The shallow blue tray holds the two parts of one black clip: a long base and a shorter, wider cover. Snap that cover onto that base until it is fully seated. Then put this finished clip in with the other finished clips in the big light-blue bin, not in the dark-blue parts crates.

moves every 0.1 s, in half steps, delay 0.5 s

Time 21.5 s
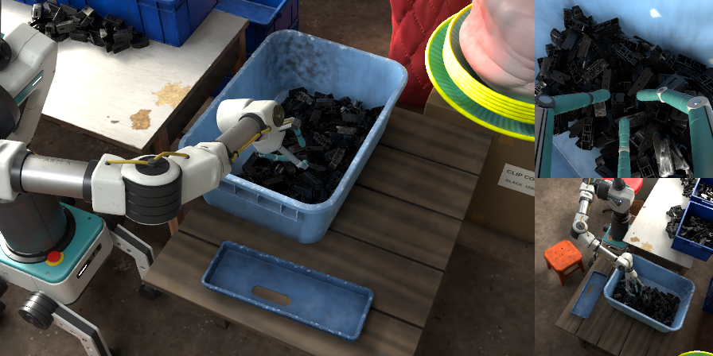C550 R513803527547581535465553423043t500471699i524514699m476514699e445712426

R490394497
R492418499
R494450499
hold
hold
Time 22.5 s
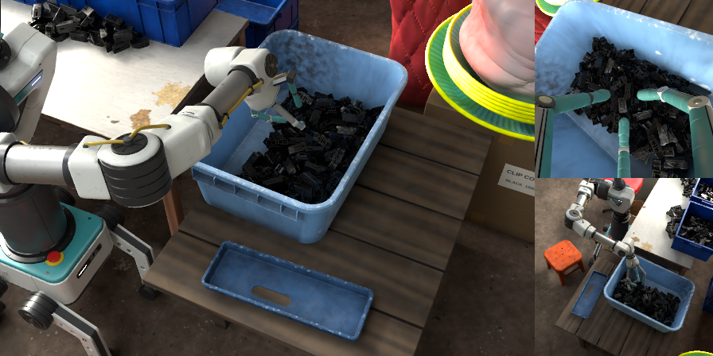C550 R510770525547581535465553423044t500471699i525514699m476514699e443692420

hold
hold
hold
hold
hold
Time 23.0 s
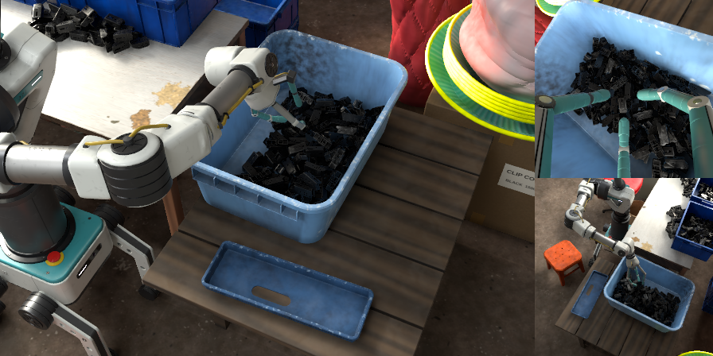C550 R510769525547581535465553423044t500471699i525514699m476514699e443692420

hold
hold
hold
hold
hold
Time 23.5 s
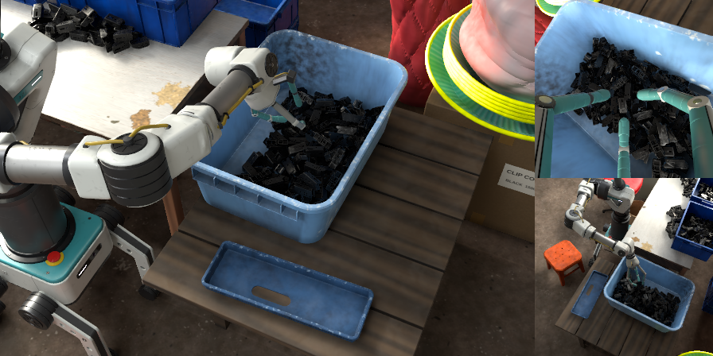C550 R510769525547581535465553423044t500471699i525514699m476514699e443692420

done
